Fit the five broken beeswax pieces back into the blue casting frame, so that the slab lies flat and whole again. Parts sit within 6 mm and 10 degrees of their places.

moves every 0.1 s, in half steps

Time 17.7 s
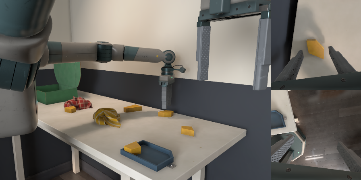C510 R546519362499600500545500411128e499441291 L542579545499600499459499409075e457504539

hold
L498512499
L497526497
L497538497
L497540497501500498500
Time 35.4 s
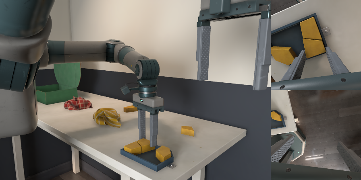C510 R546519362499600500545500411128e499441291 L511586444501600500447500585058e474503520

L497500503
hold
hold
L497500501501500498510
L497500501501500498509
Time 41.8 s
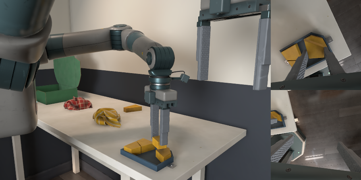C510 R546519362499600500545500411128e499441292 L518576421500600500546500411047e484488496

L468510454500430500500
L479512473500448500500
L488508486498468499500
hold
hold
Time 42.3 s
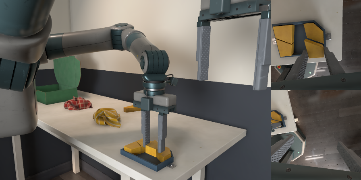C510 R546519362499600500545500411128e499441292 L514578414500600500575500434047e485488492

L498498499500498500500
hold
hold
L497508501501502498500
L496516501
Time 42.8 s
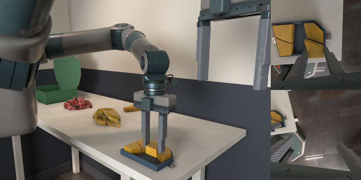C510 R546519362499600500545500411128e499441292 L514578414500600500575500434047e486488491

L496526501503504499500
L497530501
L498530499
L498526499
L499518497
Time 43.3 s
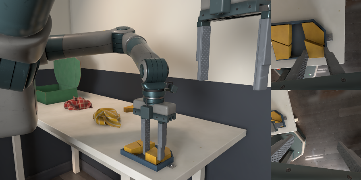C510 R546519362499600500545500411128e499441292 L514584414500600501574500433047e486492490

L501512498
L501508496
L501504496
hold
L498500499
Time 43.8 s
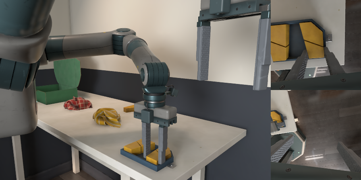C510 R546519362499600500545500411128e499441292 L514587413500600501574500433047e487493489

hold
hold
L498500499500500500510
L498500499500500500509
hold
hold
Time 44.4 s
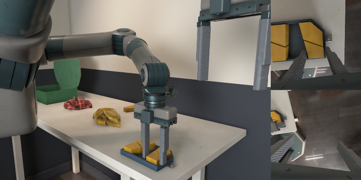C510 R546519362499600500545500411128e499441292 L514587413500600501574500433056e487493489

L497488501
L497474501
L495460517500494500500
L491456548498482499500
L486456586498472499500
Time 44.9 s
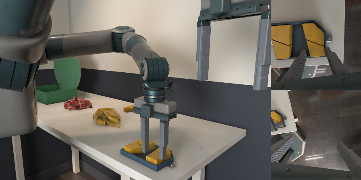C510 R546519362499600500545500411128e499441292 L514583414500600501575500434056e486490492

L482458624498464499500
L479460648500460500540
L478464663500458500540e427468628
L477466667502460501540e416470627
L475470666499462502526e410476621
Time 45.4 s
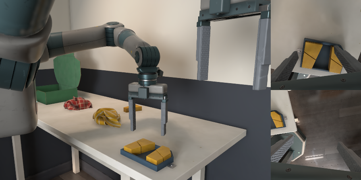C510 R546519362499600500545500411128e499441292 L511575442501600500590499457106e472483518

L475472668499464502500
L475474668499464502500
L476476671502464501500
L476478671502464501500
L476480671502464501500
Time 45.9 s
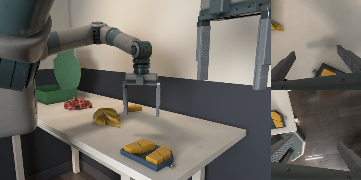C510 R546519362499600500545501411128e499441291 L506569480501600500599499485121e450480541

L477482669502464501500e393500573
L476484671502464501500e396502564
L476486671500464500500e401506555
L476490671500464500500e407512549
L476492671500464500500e416516541
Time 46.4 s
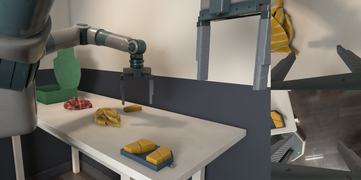C510 R546519362499600500545500411128e499441291 L502566516500600499599500511121e427482556

L476498671502462501500e425514533
L476502671502462501500
L479510669503460499500
L479518667503458499500
L478532657502458501500
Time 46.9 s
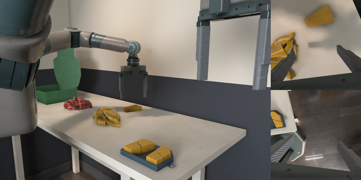C510 R546519362500600500545500411128e499441291 L498567548500600499594500535121e413486562

L480546636502458501500
R498498499 L485556602502464501500
L490556564503474499500
L494544532503484499500
hold
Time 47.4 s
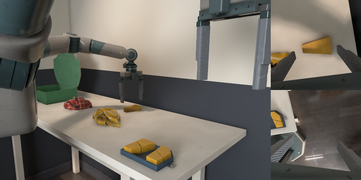C510 R546519362500600500545500411128e499441291 L494578572500600499581500559121e411493563

L499508502
hold
hold
hold
hold
L499498496
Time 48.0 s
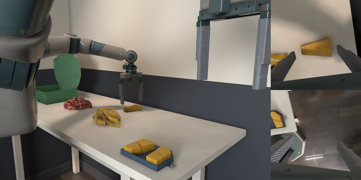C510 R546519362500600500545500411128e499441291 L494579573500600500580500560121e411493563

hold
hold
hold
hold
L500512500
L500526500500502500500e518508497
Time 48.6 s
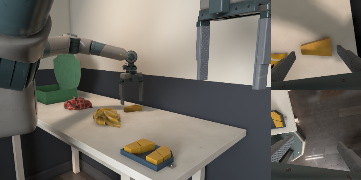C510 R546519362500600500545500411128e499441291 L495580572501600500580500560121e411493563

L500538500
L498540499
L498532499500500500500
L498522499
L498510499
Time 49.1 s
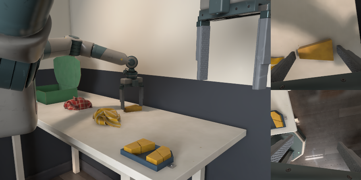C510 R546519362500600500545500411128e499441291 L495587573500600500581500559121e413496563

hold
hold
hold
L498498499500500500472
hold
hold
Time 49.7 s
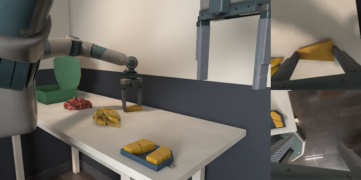C510 R546519362500600500545500411128e499441291 L495588573500600500581500559098e413496563

hold
L499494497
L499478497500500500494
L499454491500504500500
L501420475500520500500
L503396449500542500500
L509388411500568500500
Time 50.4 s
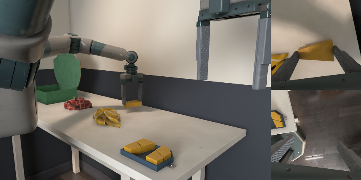C510 R546519362500600500545500411128e499441291 L495577569500600500586500551098e411492563

L513398376500586500500e514448488
L516422350500594500500
L516442333500598500500
L517464325499596502500
L518476323499596502500e570478471
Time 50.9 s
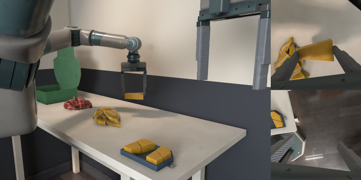C510 R546519362499600500545500411128e499441291 L498562543501600501600499495098e416483560

L518490321497594501500e582482465
L519498319497592501500
L517506319497590501500
L517510319498590499500
L518516321498590499500e610504436
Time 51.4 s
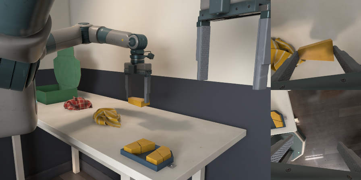C510 R546519362499600500545500411128e499441291 L503561503500600501570501429098e435480551

L518518323498590499500e613506426
L518524323498590499500e617510415
L517528325498592499500e618520405
L517532325498594499500e613524399
L516536327498596499500e610530390
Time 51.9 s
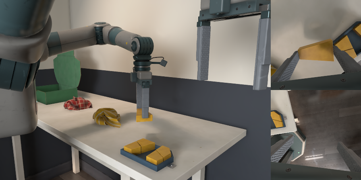C510 R546519362499600500545500411128e499441291 L507566469500600501518501402098e459482533

L515538331498598499500e604536382
L514540341498598499500e594542381
L511538365498592499500e575540395
L508536394498582499500e557538413
L505528430498564499500e534528446
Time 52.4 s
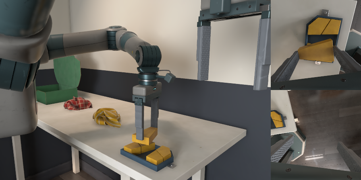C510 R546519362499600500545500411128e499441292 L510575434499600501445500416098e478489510

L502520459498544499500
L502510482498524499500
hold
L498500499
hold
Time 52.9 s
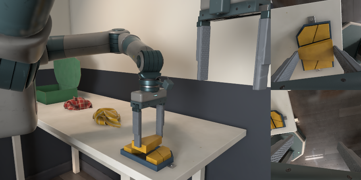C510 R546519362499600500545500411128e499441292 L511578428499600500430499429098e481492506

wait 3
L497496503
L494496505
hold
hold
L497498501
hold
hold
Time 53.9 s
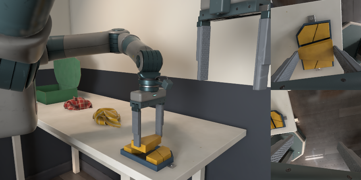C510 R546519362499600500545500411128e499441292 L511578429499600500430499429098e480491506

L500502500501502498500
L500506500
L500512500501502498500
L498516499
L498520499
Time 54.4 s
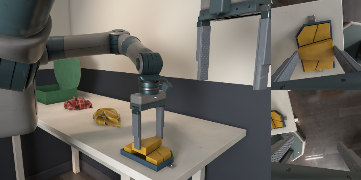C510 R546519362499600500545500411128e499441292 L511580429500600500429500430098e481493506

L498522499
L497522501
L497520501
L497518501
L497514501
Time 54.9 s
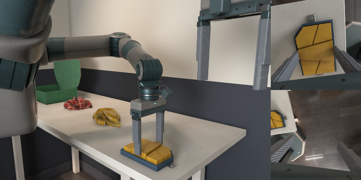C510 R546519362499600500545500411128e499441292 L511585429500600500429500430098e481496505

L497510501
L497506501
hold
hold
L498500499500500500510
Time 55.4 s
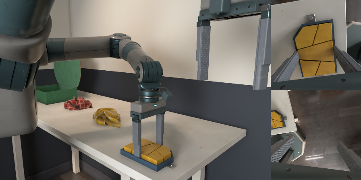C510 R546519362499600500545500411128e499441292 L511587429500600500429500430098e481497505

L498500499500500500508
hold
L497498501
L497494501
L497474501
L497448501
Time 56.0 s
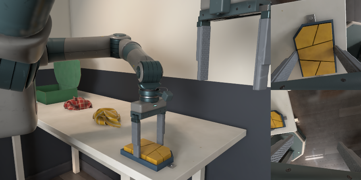C510 R546519362499600500545500411128e499441292 L511586429500600500429500430106e481497505

L497412501
L497384501
L498370499
L497374501500500500522
L496398501
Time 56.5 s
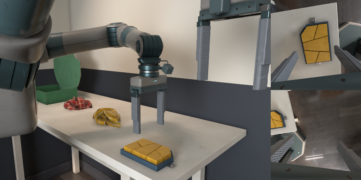C510 R546519362499600500545500411128e499441292 L511567429500600500429500430106e479483506

L497424501
L498456499
hold
hold
L496498501
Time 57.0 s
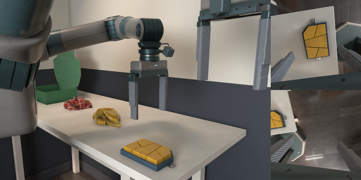C510 R546519362499600500545500411128e499441292 L511554429500600500429500430128e477478506

hold
hold
hold
hold
hold
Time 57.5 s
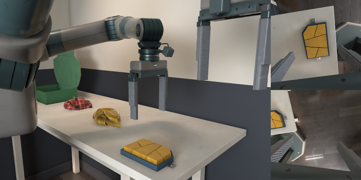C510 R546519362499600500545500411128e499441292 L511554429500600500429500430128e477478506

hold
hold
hold
hold
hold
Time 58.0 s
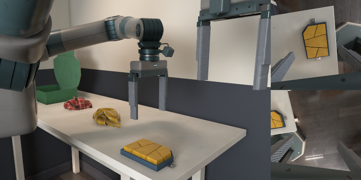C510 R546519362499600500545500411128e499441292 L511554429500600500429500430128e477478506

done
